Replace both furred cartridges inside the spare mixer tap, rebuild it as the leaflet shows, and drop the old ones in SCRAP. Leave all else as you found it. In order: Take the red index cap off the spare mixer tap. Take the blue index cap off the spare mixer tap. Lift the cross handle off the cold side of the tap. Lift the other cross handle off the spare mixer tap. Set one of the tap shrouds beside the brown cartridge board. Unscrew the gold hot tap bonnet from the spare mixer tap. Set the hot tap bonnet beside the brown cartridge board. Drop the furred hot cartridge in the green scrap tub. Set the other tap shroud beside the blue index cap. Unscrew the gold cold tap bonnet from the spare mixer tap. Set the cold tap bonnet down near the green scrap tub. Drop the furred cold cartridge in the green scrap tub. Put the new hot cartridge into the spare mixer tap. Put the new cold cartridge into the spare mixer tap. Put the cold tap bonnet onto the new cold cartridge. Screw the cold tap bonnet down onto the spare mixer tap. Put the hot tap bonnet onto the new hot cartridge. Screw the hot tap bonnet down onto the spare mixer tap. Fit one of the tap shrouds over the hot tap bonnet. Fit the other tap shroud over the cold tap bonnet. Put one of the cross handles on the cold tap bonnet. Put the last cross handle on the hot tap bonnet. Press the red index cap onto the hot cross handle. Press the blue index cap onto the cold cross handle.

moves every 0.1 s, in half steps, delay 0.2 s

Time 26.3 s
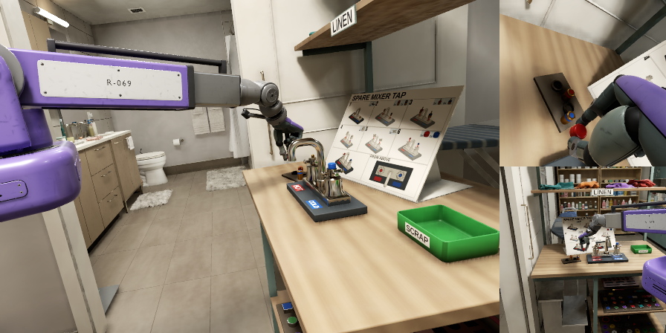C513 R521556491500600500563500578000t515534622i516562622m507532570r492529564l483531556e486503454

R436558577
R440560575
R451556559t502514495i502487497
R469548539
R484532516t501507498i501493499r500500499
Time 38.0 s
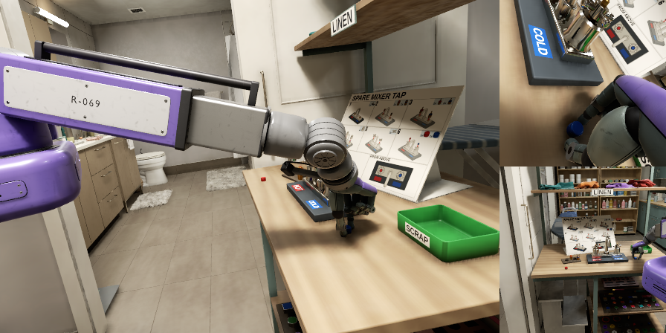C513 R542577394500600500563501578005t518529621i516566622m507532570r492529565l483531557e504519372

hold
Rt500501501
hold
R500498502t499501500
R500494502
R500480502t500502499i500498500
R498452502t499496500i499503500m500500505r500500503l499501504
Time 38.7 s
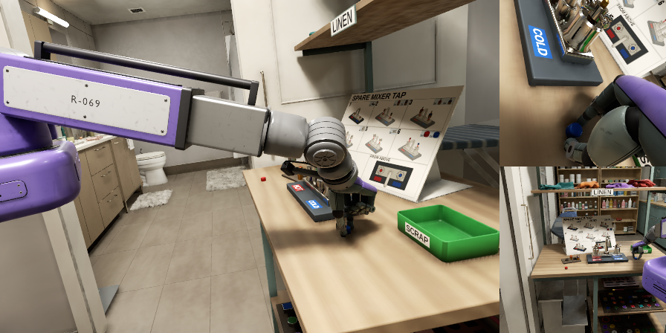C513 R542576394500600500563501578003t517530622i516565622m507532570r492529565l483531557e504519372

R500424512502498500500t499493500i500505500m500502510l500500508
R500404530i499506500m500502508r499501509l500500510
R503396550500496500500t499496500i500504500l500500506
R504402572500496500500t499498500m500501506
R506416590500496500500i500502500r500501503l500501502
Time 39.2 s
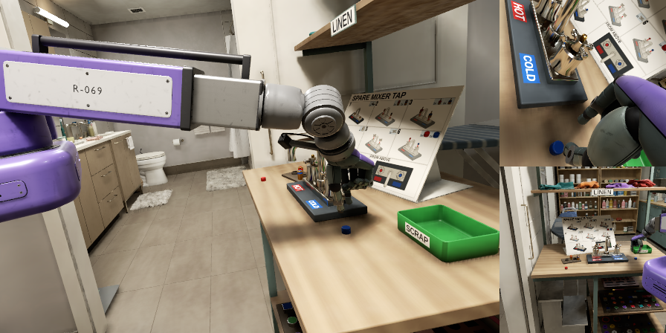C513 R543559400500600500562500579013t516524622i515570623m507534579r492529573l482531566e504504376

R506432604502496500500m500501505r500501503l500501502
R507450608502494500500m500501503l500501502
R505470596502494500500m499502503r500501502l500501504
R504488574
R501496540500498498500m500501501l500500502
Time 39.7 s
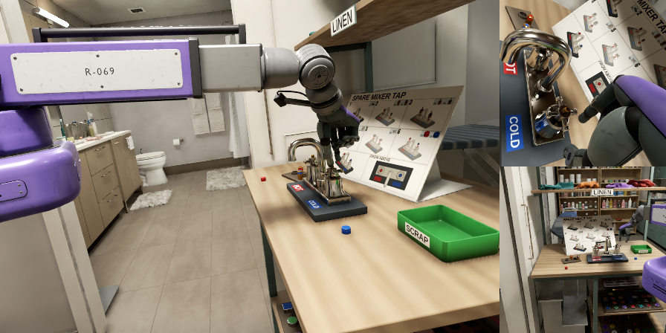C513 R544544423500600500558500581015t515523622i515572623m507535586r492531577l482532569e507491395

hold
R498498500502498500500
hold
hold
R500516498500506500500
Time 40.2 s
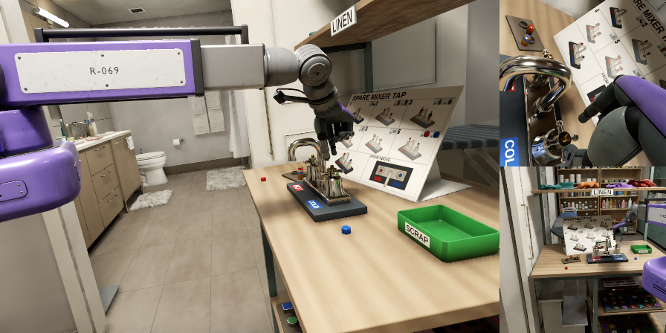C513 R545543429500600500557500582016t515523622i515572623m506536587r492531578l482532570e507491399

R500534498500510500500t500502501i500497500
R500544500500510500500
R500542500500508500500t500501500i500494499
R500534500t500504499i501493499
R498524498t500506499
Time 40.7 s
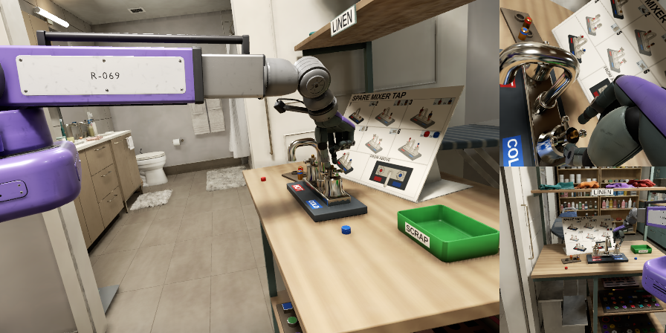C513 R545550429500600500561500579013t515525622i515569623m506536587r492531578l482532570e506496400

R498512498t500505500i500499500
Ri499505500
Rt499503500
Rt500504500
Rt500505500i500505501
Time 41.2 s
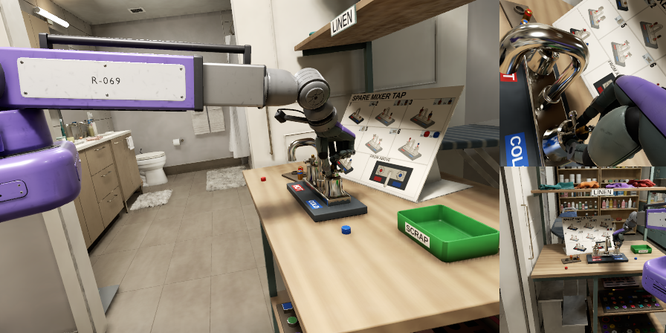C513 R545554429500600500562500578007t515530622i515568622m507536587r492531578l482532570e506500400

Rt500501500
Rt500506498i501497500m500500499r500500498l501500499
Rt501511495i502488498m500498496r500499496l502499496
Rt502514494i502485497m500498496r500499496
Rt501513495i501490498m500498496r500499496l502499496
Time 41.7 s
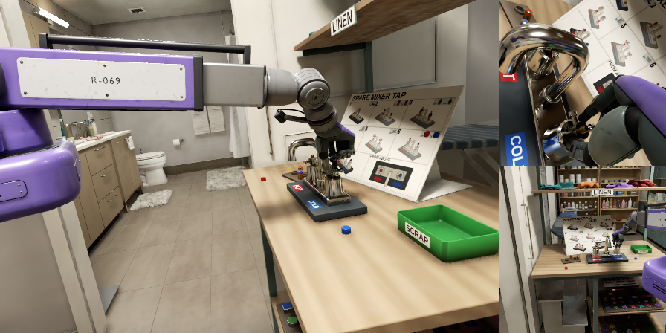C513 R545554429500600500562500578005t515533622i516570623m507536586r492531577l482532570e506500400

Rt501515495i501490498m500498496r500499496l501499496
Rm500498496r500499496l501499496
Rm500499496r500499496l501499496
Rm500499496r500499496l501500496
Rm500499496r500499496
Rm500499496r500499496l500500498
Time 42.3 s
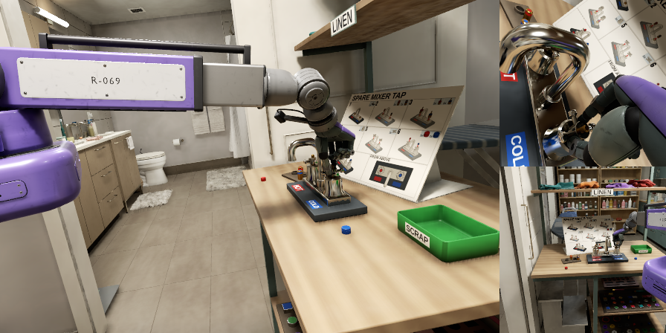C513 R545554429500600500562500578000t515534621i516566622m507533578r492529570l484530561e506500400

Rm500499496r500499496l500500498
hold
Rm500500497r500500497l500501499
R500496500
R500484500
R502468500m500501498r499501498
R508446497
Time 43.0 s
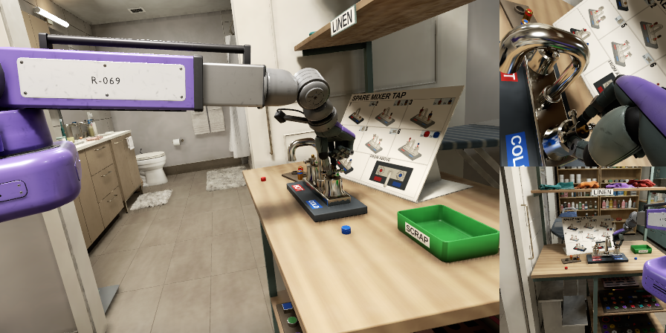C513 R545554429500600500562500578000t515534621i516566622m507532572r492528565l483531557e506500400

R521438489
R553464473
R579504457t502511496i501491498l501500500
R590540451t502509497i500492499
R585562454t502510496i501490498
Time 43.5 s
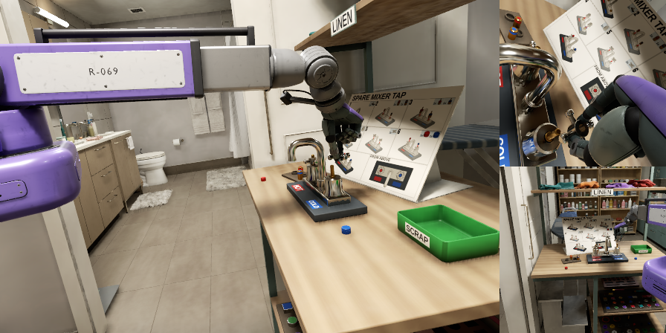C513 R551545425500600500562500578000t515535621i516567623m507533570r492529564l483531557e510492398

R573578460t502512496i501488498
R564586463t502513495i502487497
R549592471
R534592479
R517574490i501488497
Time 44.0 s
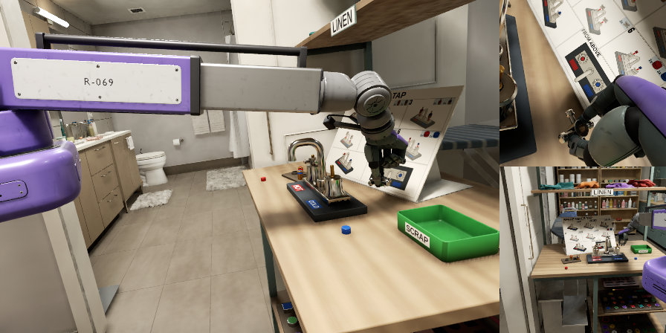C513 R571565415499600500562500578000t515535621i516567623m507533570r492529564l483531556e532510389

R505550495t501509497i500492498r500500499
R500524498t500503499i500498500
R498508500t500499500i501500500r499500500l499500500
R498500500i501500500r499500500l499500500
Rt500499500i501500500r500501500l501500500
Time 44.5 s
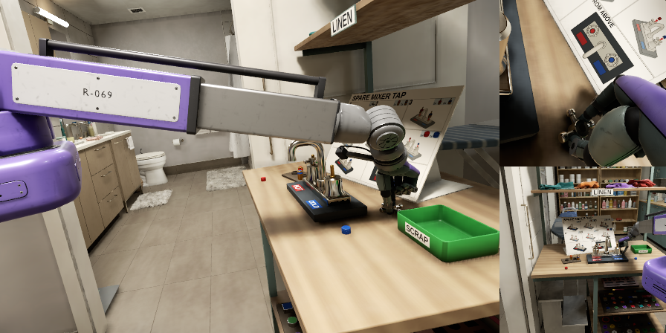C513 R574576413500600500562500578001t515535621i515568623m507533570r492529564l483531556e535520388

Rt500499500i500501500r501500500l501500500
Rt500496500i500503500
Rt500495500i499505500
Rt501495500i500503500
Rt501496500i500501500
Ri500498500
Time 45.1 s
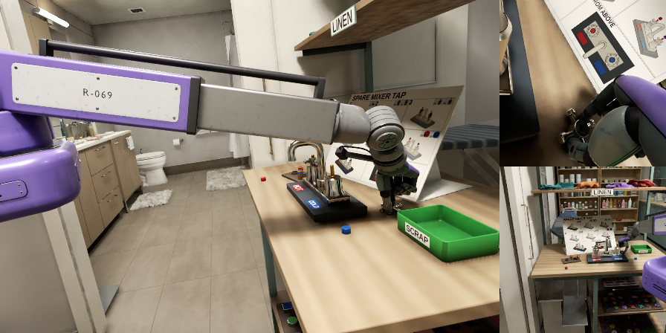C513 R574577413500600500562500578006t515531621i516571623m507533570r492529564l483531556e535520388

Rt500501500i500497500
R500492498i500497500
R498480500500502500500i500497500
R498456500500510500500t499498500i499499500m500500503r499500503l500499504
R497432505500518500500t499495500i499501500m500502505r499501507l500499505
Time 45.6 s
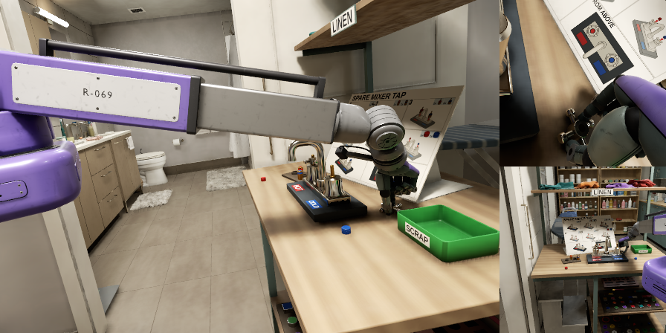C513 R574576413500600500562500578007t516529621i516570623m507533570r492529564l483531556e535520388

R491410511500528498500m500501510l500500504
R485398520500536500500t500496500i500502500m500502507r500501506l500501507
R478396529500540500500m499502510r500501506l500501507
R475402540500542500500r500501506l500502507
R468410547500542498500r500501503l500502505
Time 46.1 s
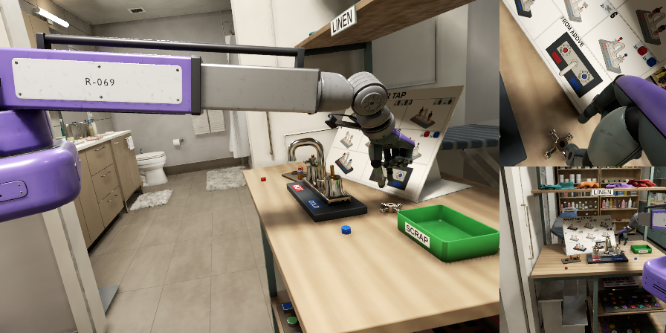C513 R571555417500600500579500561014t515524621i516571623m507535580r492530574l482531565e527501394

R465418555500542498500m500501503r500501502l500501502
R460426560500542500500l500501502
R458434564500542500500l500500502
R457444566500542500500i499501500
R455454569502542500500
